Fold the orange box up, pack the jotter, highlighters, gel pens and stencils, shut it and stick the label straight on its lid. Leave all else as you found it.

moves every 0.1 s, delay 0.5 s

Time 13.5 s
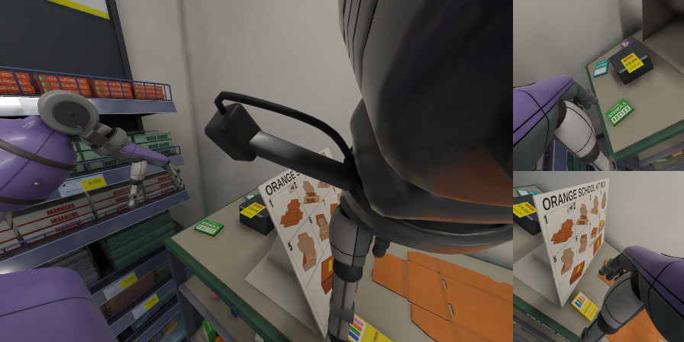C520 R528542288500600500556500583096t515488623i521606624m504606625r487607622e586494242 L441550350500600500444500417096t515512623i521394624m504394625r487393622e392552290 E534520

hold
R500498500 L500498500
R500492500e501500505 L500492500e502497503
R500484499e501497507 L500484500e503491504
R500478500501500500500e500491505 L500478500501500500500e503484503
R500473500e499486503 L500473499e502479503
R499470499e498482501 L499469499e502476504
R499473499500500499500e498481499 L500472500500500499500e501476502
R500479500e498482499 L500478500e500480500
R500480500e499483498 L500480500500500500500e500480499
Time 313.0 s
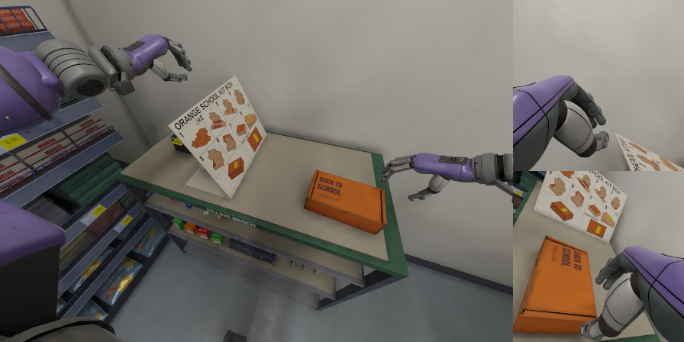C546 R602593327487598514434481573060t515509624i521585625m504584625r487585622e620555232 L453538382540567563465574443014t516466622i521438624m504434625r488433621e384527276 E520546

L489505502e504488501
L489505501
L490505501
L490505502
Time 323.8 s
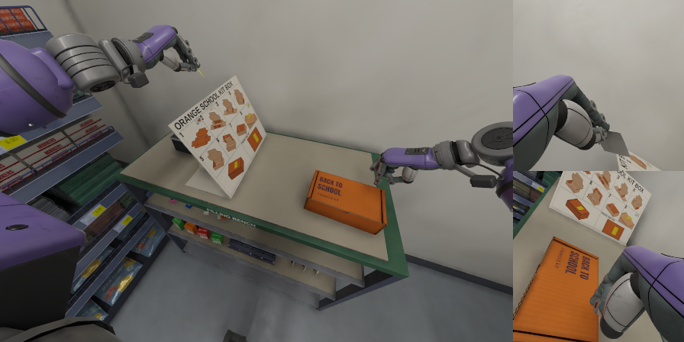C546 R592595333493600506424490564000t521544580i517547624m506543575r490540566e615556244 L469534378541563566473578443000t515458623i522451625m504451624r488453622e388535284 E520546

L558527475502496488500e562567507
L557527473502496489500e566562497
L556526471502496489500e566554488
L556526468502496489500e565547480
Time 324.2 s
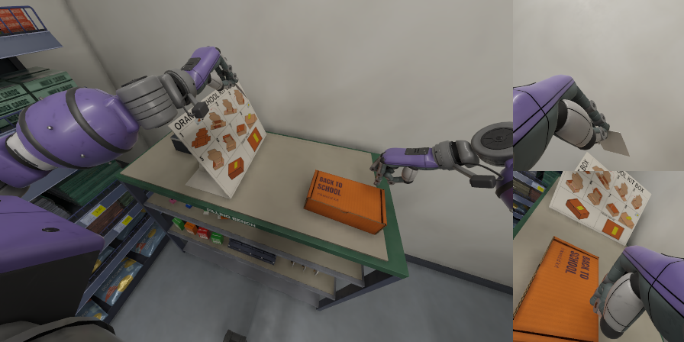C546 R592596333493600506424490564000t521544580i517547624m506543575r490540566e615556244 L493542369547555570488582444000t515458623i522450625m504451623r488453622e403562296 E520546

L555525467502497489500e561538475
L554525466502497490500e558531471
L554525466502497490500e555522472
L554525466502497490500e552514477
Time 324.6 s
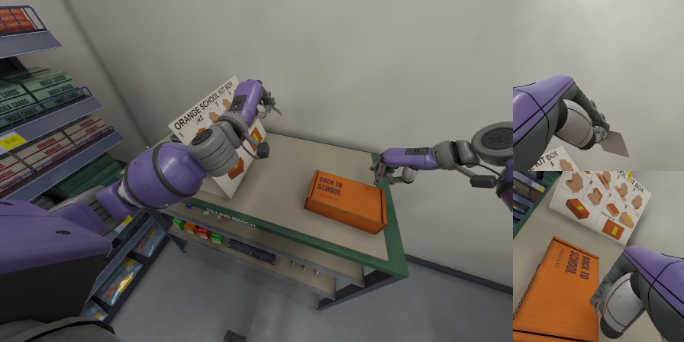C546 R592595333493600506424490564000t521544580i517547624m506543575r490540566e615556244 L514552359551546573503584446000t515458623i522450625m504451623r488453622e423582297 E520546

L553525466502497490500e551508478
L555526465502496490500i497513494e553504477
L552526467502497491500e550494488
L544535472501498492500e540488501
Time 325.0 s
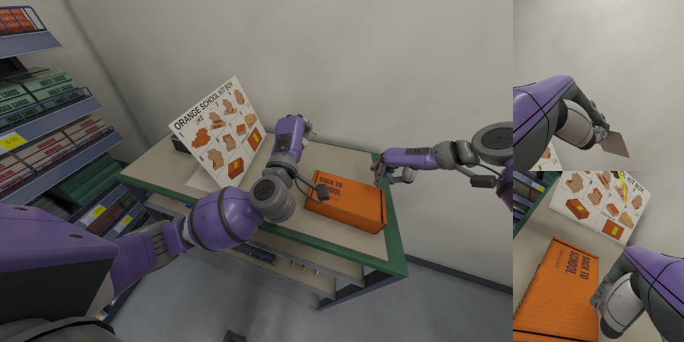C546 R592596333493600506424490564000t521544580i517547624m506543575r490540566e615556244 L540564344553534577521583448000t515458623i522450625m504451623r488453622e455601284 E520546

L531543480500499494500i502511496e531486508
L515543490500499497500e518489509
L505536497i502512495e510492510
L500521501i499513494e503496507
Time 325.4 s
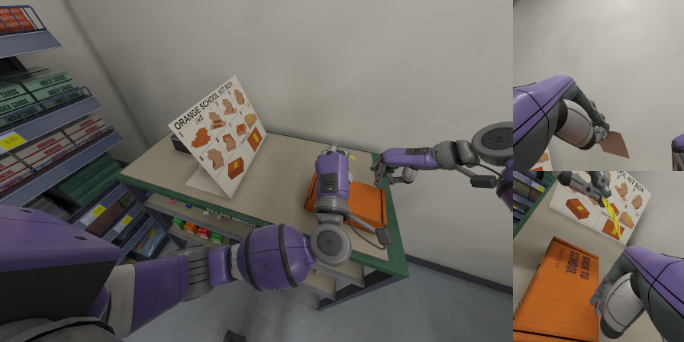C546 R592595333493600506424490564000t521544580i517547624m506543575r490540566e615556244 L563574330553524581536580452000t515458623i519450625m504452623r488453622e476602276 E520546

hold
hold
hold
R486506507501500501500 L500510502501499499500e505497500
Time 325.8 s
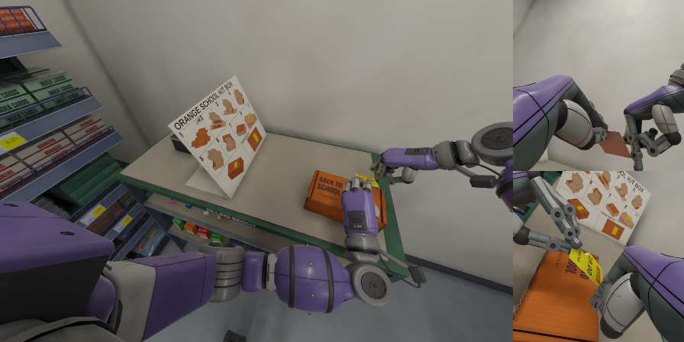C546 R592596333493600506424490564000t521544580i517547624m506543575r490540566e615556244 L574590322553519583543578455000t515458623i521450626m504452623r488453622e485597279 E520546

R473512513501500502500 L500519504502498497500e510495500
R472518510501499502500 L500520504502498498500e510496498
R482518502501500502500 L500515502e507499497
R492516498 L501509501
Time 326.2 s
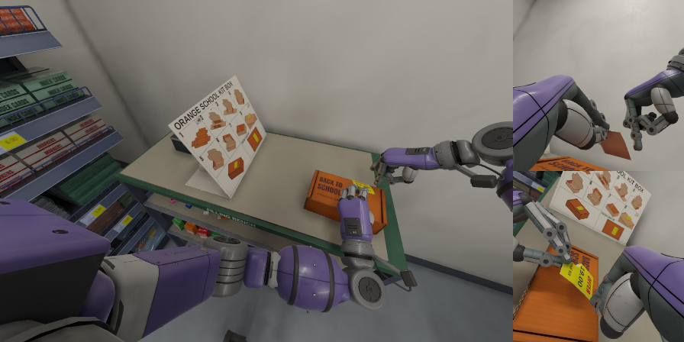C546 R592595333493600506424490564000t521544580i517547624m506543575r490540566e615556244 L574593323553519583543578454000t516458623i522451625m504452623r488453622e485597280 E520546

R497513498 L501504501
R499512499 L501502502
R500511500 L501502503
R500510500 L502501503
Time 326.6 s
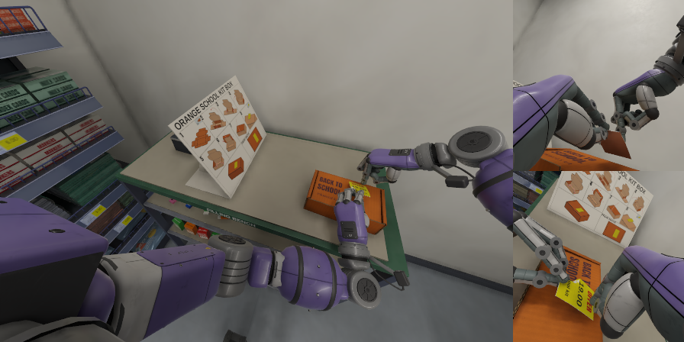C546 R584600337490599507424488564000t521544580i517547624m506543575r490540566e613559247 L574599324552516584546578457000t516458623i522451625m504452623r488453622e488596280 E520546

R500508500 L502501502
R500508500 L501500501
R501510499
R501512499
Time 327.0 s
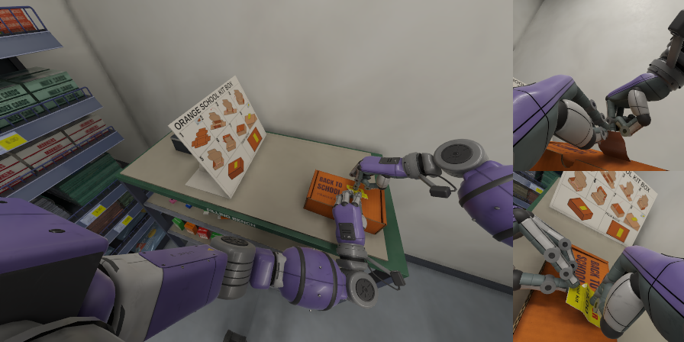C546 R581606336489599508424487564000t521544580i517547624m506543575r490540566e612563246 L574602325552516584546578457000t516458623i522451625m504452623r488453622e489595279 E520546

R501513499
R501514499
hold
hold
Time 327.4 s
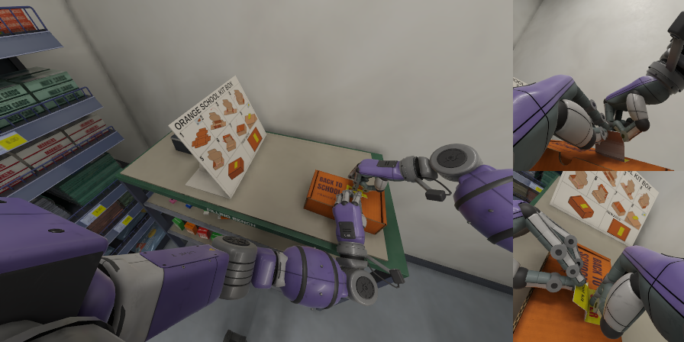C546 R581608337489599509424486564000t521544580i518545624m506543575r490540566e611564247 L575602326552516584546578457000t515458623i522451625m504452623r488453622e490595279 E520546

R502513498 L500500502t502494498i498507497m500501499
Ri498507502 L499499502t500501500i500501500m500501500
Ri499505502 L499499503i500499500m500499500r500499500
Ri499505502 L498500503t500502500i501499500m500498500r500498500
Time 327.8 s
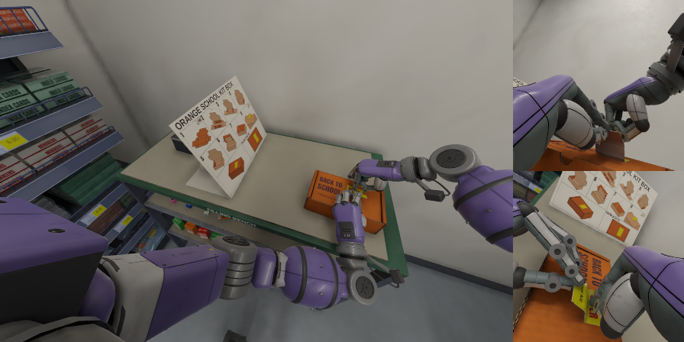C546 R581608337489599509425485564000t521544580i518544623m506543575r490540566e611564247 L575602326552516584546578457000t515458623i522451625m504452623r488453622e490595280 E520546

Ri499506502 Lt500502500i500498500m500497500r500497500
Ri498507502 L499500502t500502499i501493501m500496500r500496500
Lt500508500i501486499m500489501r500489500
L500499502t499511500i500480499m500488502r500484501
